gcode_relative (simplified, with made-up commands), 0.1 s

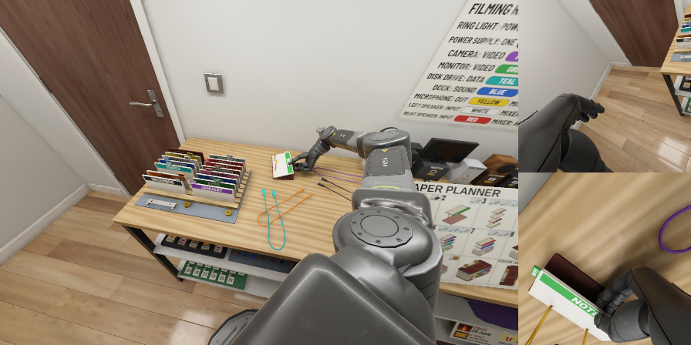R 413 -623 39, 64 69 -33, -24 -23 -94, 0, tips 15 40 124, 23 54 125, 6 54 125, -10 43 55, -22 42 51. L 271 339 477, 0 0 -100, -100 0 0, 96, tips 15 12 123, 21 -106 124, 4 -106 125, -13 -107 122, -28 -104 102. Base. Head -44 42. Camera 64 -60 585, 52 -51 -69, -69 -72 2

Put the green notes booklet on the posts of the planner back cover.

T1 G91 G1 X0.1 Y11.4 Z-0.6 A0.0 B0.1 C-2.2 S0.0
